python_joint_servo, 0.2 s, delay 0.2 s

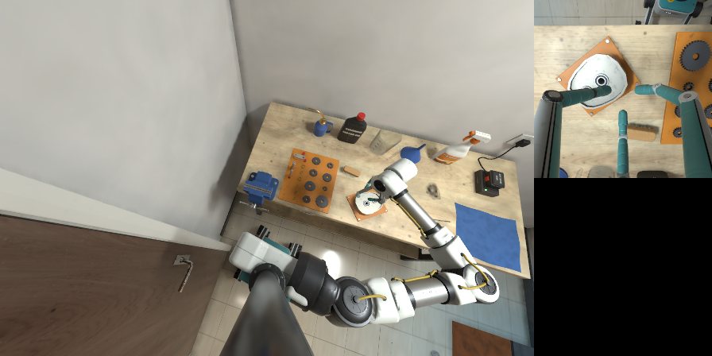R joints 74 60 -81 121 80 -89 -10, 499 -270 129, 1 0 -100, 34 94 0, 43, tips 0 -28 199, 24 14 199, -24 14 200. Torso joints 497. Base. Camera 25 15 1096, 32 17 -93, 46 -89 -1
arm.servo_j([1.294, 1.055, -1.422, 2.107, 1.398, -1.559, -0.176])
arm.gripper.move(0.043)
arm.move_thumb(0.000, -0.028, 0.199)
arm.move_index(0.024, 0.014, 0.199)
arm.move_middle(-0.024, 0.014, 0.200)
torso.move(0.497)
base.move(0.000, 0.000, 0.000)

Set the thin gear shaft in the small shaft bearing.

arm.servo_j([1.333, 0.835, -1.433, 2.154, 1.407, -1.629, 0.281])
arm.move_middle(-0.024, 0.014, 0.199)
